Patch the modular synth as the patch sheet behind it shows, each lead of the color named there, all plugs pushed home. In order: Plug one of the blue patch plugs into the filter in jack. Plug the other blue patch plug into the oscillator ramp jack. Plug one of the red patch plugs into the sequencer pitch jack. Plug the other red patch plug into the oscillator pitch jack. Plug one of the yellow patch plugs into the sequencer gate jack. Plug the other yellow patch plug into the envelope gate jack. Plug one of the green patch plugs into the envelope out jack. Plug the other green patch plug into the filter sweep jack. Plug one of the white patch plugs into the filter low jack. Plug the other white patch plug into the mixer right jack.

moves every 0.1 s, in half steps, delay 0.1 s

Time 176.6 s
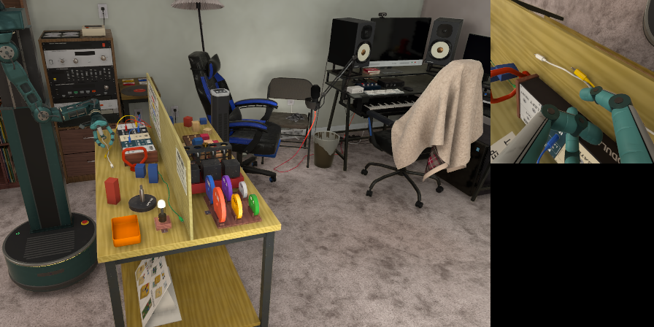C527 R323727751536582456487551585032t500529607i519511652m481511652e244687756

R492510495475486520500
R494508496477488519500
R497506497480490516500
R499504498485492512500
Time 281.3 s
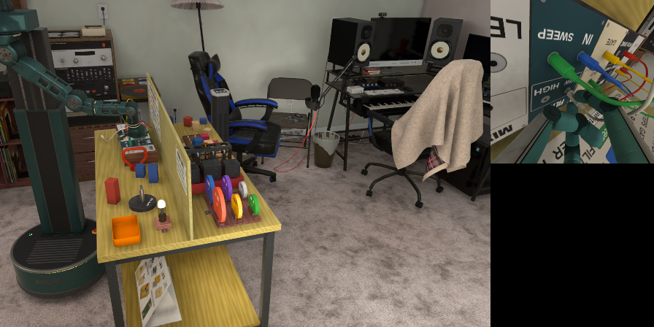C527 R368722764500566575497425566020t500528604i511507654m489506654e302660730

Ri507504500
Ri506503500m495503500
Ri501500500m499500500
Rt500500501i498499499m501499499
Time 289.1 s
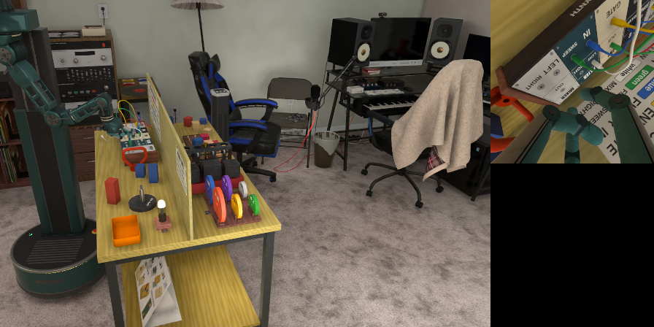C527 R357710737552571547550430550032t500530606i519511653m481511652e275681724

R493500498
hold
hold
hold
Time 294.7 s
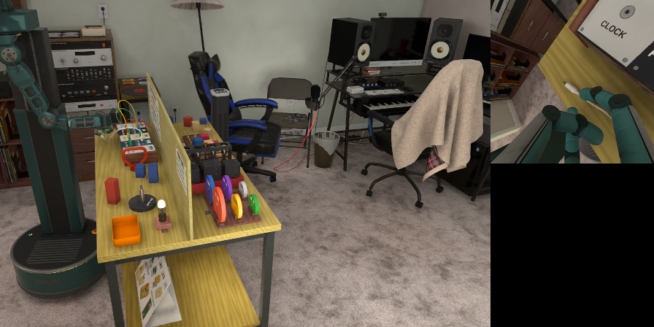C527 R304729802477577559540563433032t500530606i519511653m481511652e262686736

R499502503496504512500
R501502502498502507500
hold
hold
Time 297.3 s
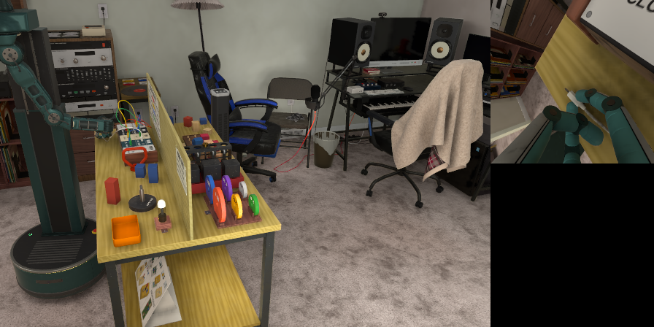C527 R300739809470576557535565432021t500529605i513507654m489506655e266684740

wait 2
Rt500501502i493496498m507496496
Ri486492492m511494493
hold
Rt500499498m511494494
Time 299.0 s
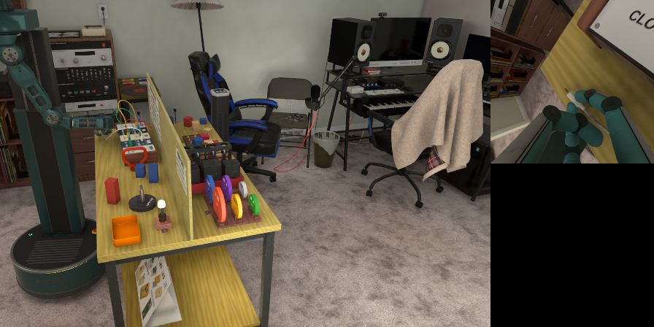C527 R300734809472577557539564434020t500529604i512507653m489506654e264685739

R502492495512480468500
R504494492512482468500
R504494492512482468500
R505496490510480469500
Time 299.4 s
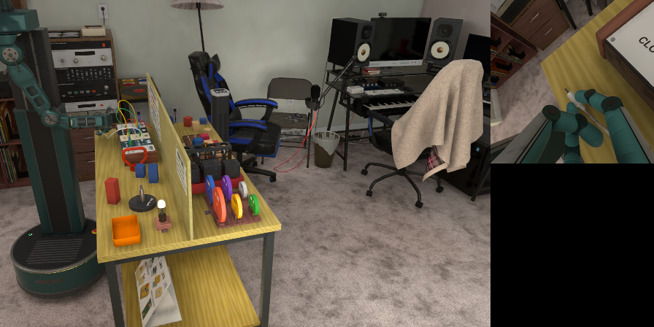C527 R301732808481577561561558446020t500529604i512507653m489506654e263685739

R507496489509480467500
R506498487509482467500
R507498485507482468500
R508498482505482466500
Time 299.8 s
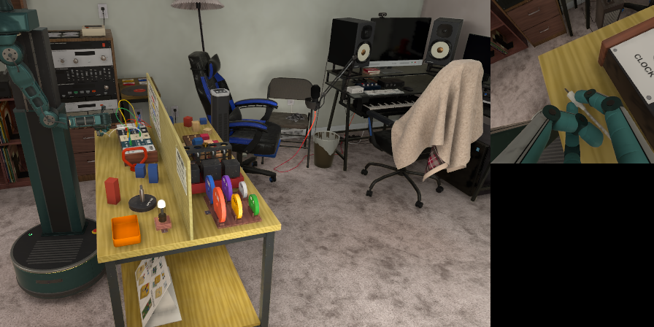C527 R302732806491576565580544459020t500528604i512507653m489506654e261686738

R508500482505482466500
R508500480504482464500
R507500478502482465500
R506502475500484466500
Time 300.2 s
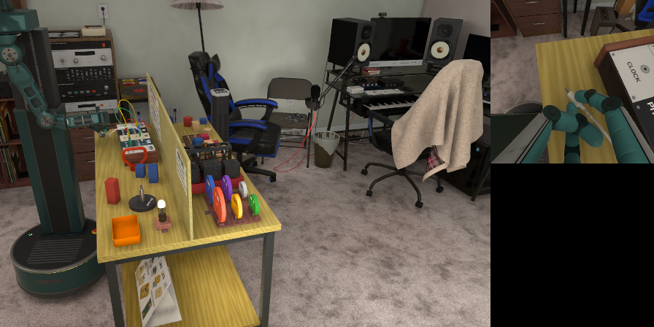C527 R304731802501574567593524472020t500529604i512507653m489506654e259687736

R505504473498484465500
R504504471493484464500
R501504468491486465500
R498502465490488466500
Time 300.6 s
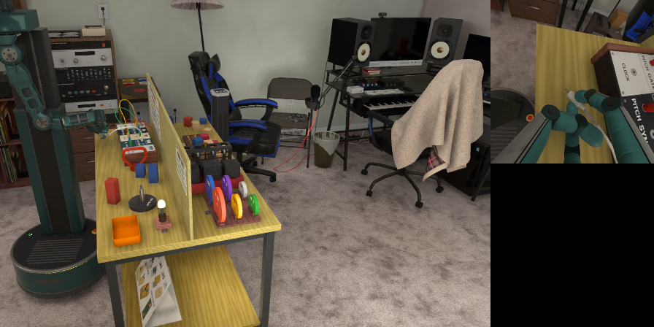C527 R306732797511574567599500483020t500529604i512507653m489506654e254688734

R494502460485490465500
R490502455483492466500
R487500452479492467500
R485498446478494470500
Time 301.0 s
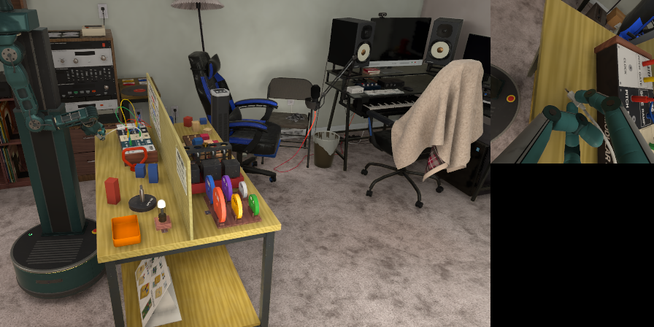C527 R305733788525575561596474492020t500529604i512507653m489506654e245689731

R481496443474498471500
R481494437473500472500
R482490434471500472500
R488486428471502474500
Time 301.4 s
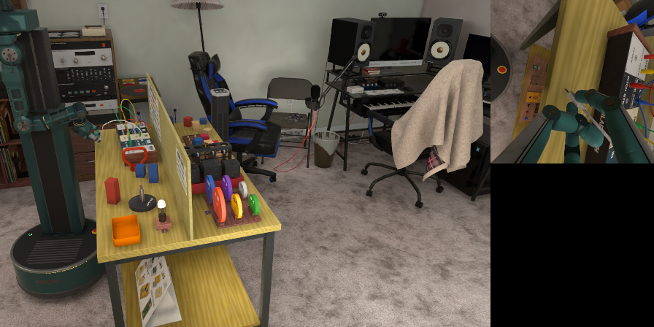C527 R302732776540578549589454501020t500529604i512507653m489506654e233690727

R493484424470506475500
R505480420470508475500
R517476419470510477500
R537472420473512478500
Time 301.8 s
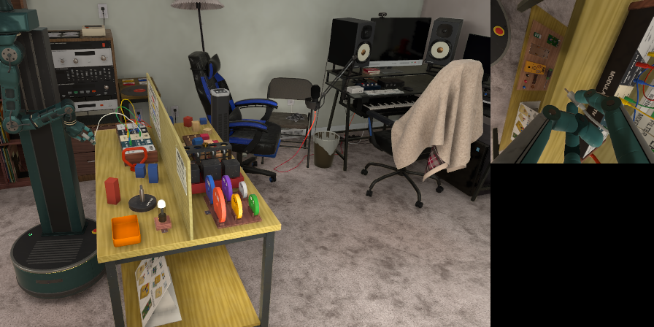C527 R301728760555577531579439510020t500528604i512507653m489506654e222688723

R554470425473514480500
R572470435479514482500
R583474446484514487500
R590480456488514490500
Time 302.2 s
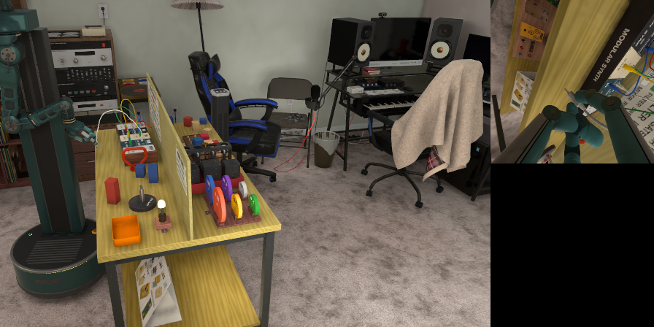C527 R312722744568572513571431515020t500529604i512507653m489506654e224689725

R596482465490514491500
R598484471495514491500
R595488476497514492500
R591492482500512494500
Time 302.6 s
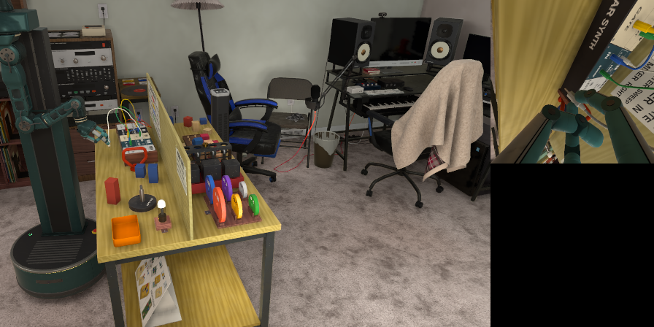C527 R331718736573568501567427513020t500529604i512507653m489506654e240690729

R586494486502512495500
R581496488502512495500
R573500490505512496500
R561506493508512497500
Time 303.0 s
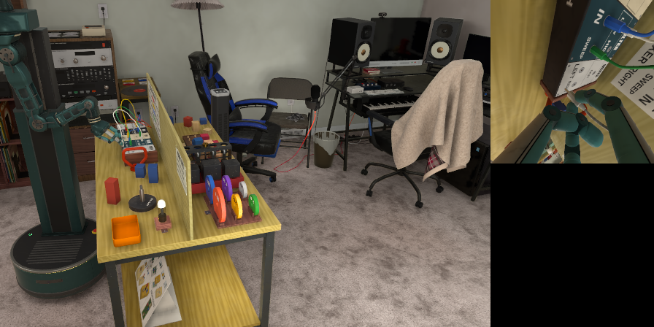C527 R350717732576565495565424507020t500529604i512507653m489506654e255688730

R551510494510512498500
R530506495506508500500
hold
R498500501
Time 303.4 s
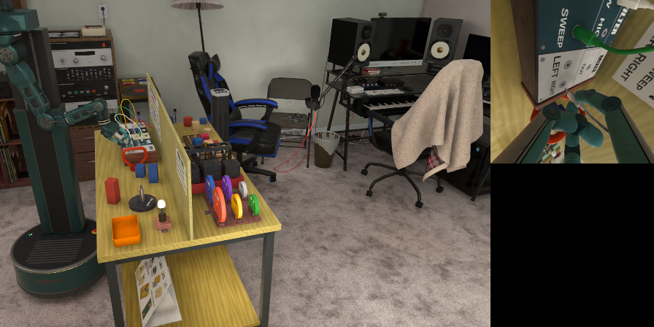C527 R360718731576564493564424498020t500529604i512507653m489506654e264685730

R498500501502500499500
R498500501
hold
R500502500
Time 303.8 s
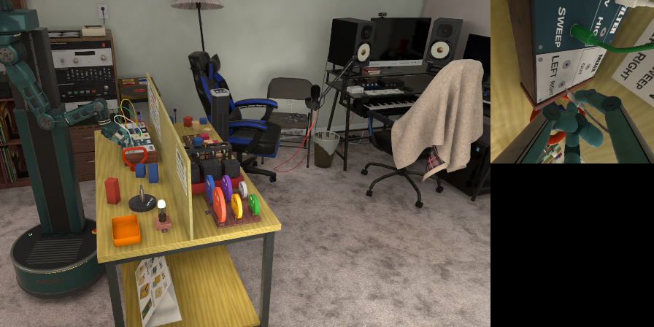C527 R360718731576564493564423497020t500528604i512507653m489506654e264685730

R501506502498500501500
R501512502497500503500
R501514502
R501514502
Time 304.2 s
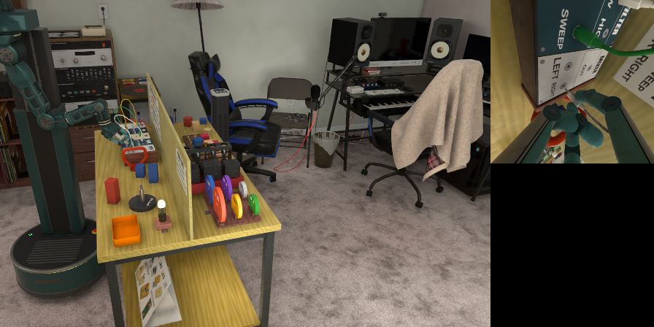C527 R360720731576565492565424498020t500529604i512507653m489506654e264685730

R498514501
R498514501
hold
hold
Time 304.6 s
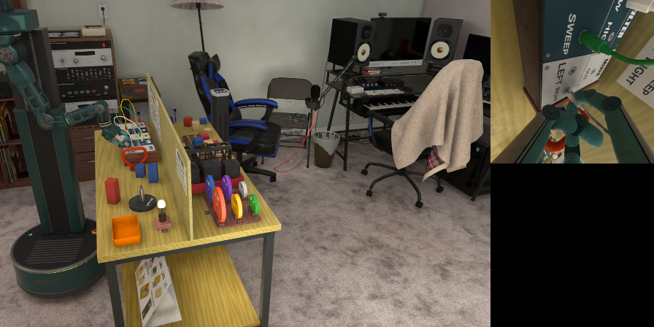C527 R360722732575565492565424498020t500529604i512507653m489506654e264686730

hold
hold
Rt500500498i506504500m496502500
Rm493504500
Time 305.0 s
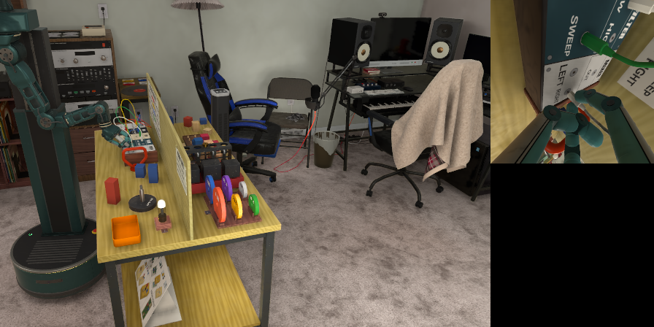C527 R360723732576565492565424498020t500529604i512507653m489506654e264686730

Rt500500499i506504499
R502500499t500500501i505503500m495503500
Rt500500502i501501500m499501500
Ri499500500m501500499
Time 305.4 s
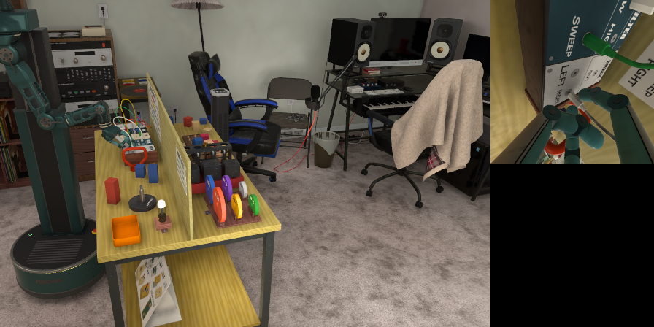C527 R360723732575565492565424498030t500529603i518510652m483510654e264686730

Rt500501502
Rt500501502
Rt500501502
Rt500500501
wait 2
R502492499
R504484499
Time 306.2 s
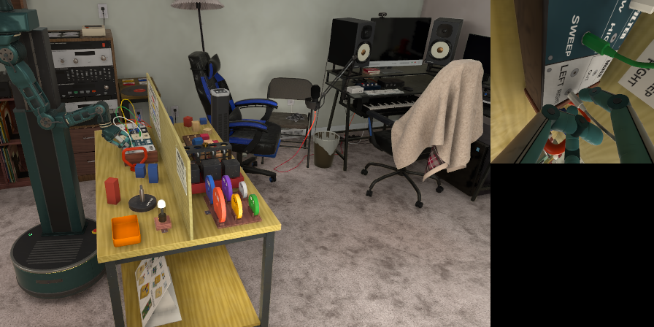C527 R360723731575565492565424498029t500529606i517510652m483510653e264686730

R506482500
R506488500
R504492499
hold
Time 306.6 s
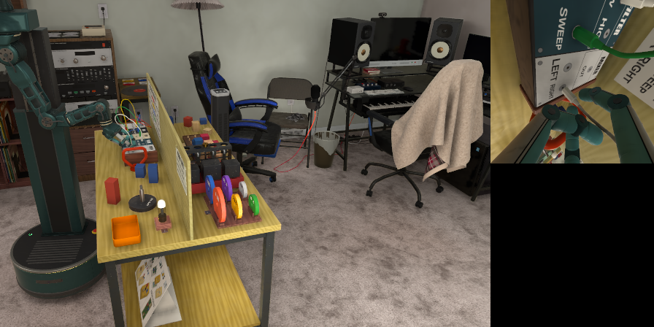C527 R362720731575565492565424498029t500529606i517510652m483510653e266685730

hold
hold
Ri489494496m513493494
Ri486492493m514492493
Ri486492492m514492492
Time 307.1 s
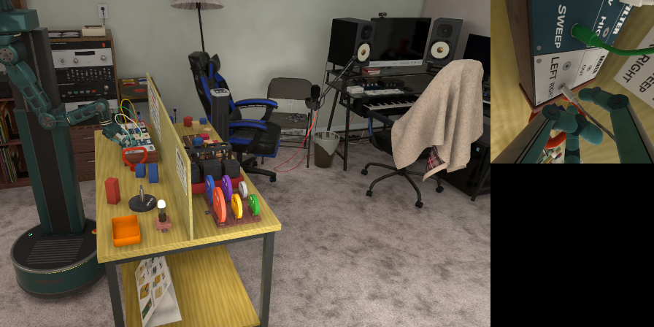C527 R362720731575565492565424498026t500529606i515509652m486508652e266685730

Ri487492491m513493491
hold
hold
R498500501t500500498m512493492
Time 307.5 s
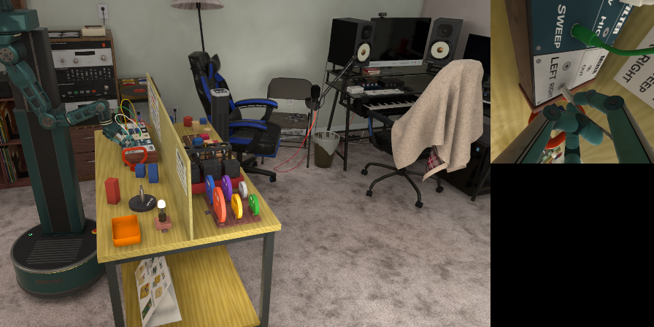C527 R362720731575565492565424498016t500529606i510506649m492504648e266685730

Rt500499497
hold
hold
hold
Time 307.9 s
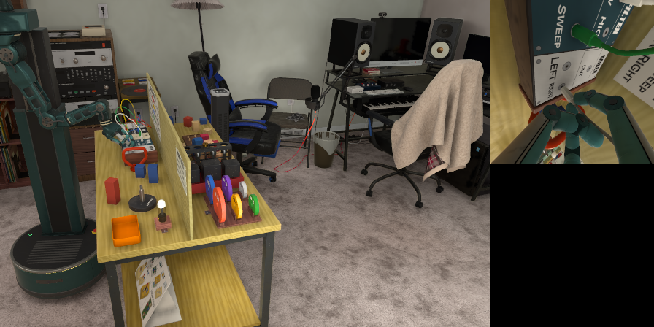C527 R362720731575565492565424498016t500528603i510506649m492504648e266685730

R498506501
R498512501
R498516501
R498520501
R498524501
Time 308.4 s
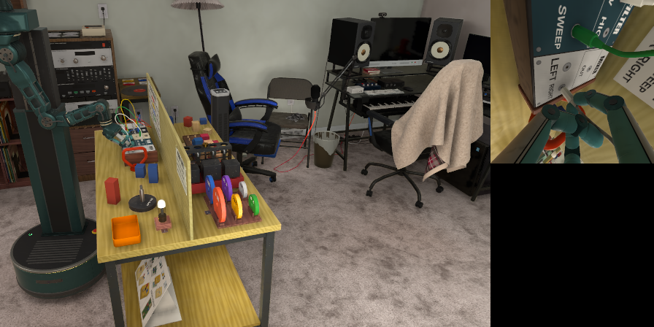C527 R362720731576564492564424498016t500528603i509505648m492505648e266685730

R497528499
R496532499
R494534500t500500499
hold
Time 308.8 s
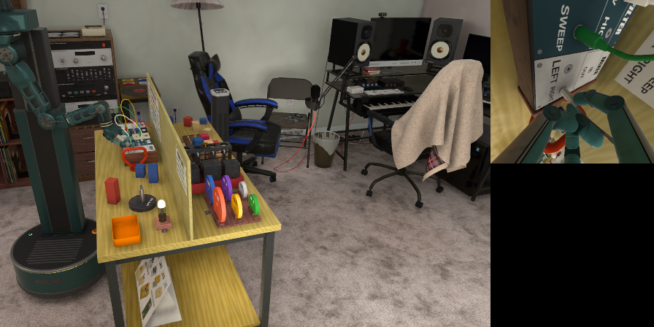C527 R362722731577564492564423498016t500528603i510506648m492505648e265685730

Rt500500501
hold
hold
R492516501t500501502
R492508501
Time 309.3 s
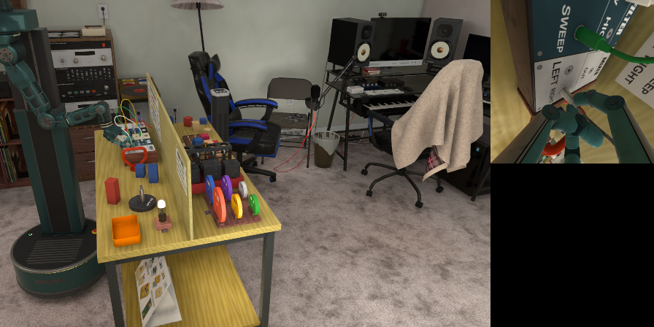C527 R363722731577563492563423498016t500528604i510505648m491505648e265685730

R494502500
R494498500
hold
hold
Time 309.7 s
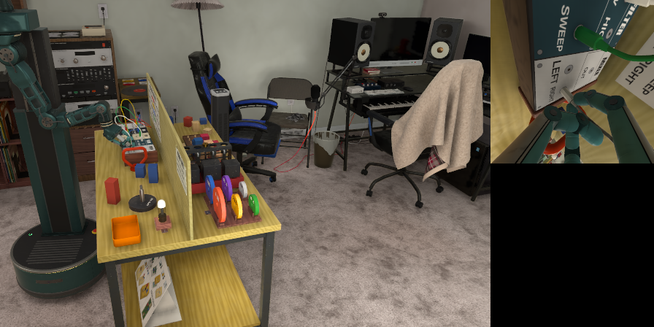C527 R362722731576565492565424498017t500529606i510506648m492505648e266685730

Rt500499498
hold
Rt500500499
Rt500500501
Ri506504499m494504499
Rt500500502
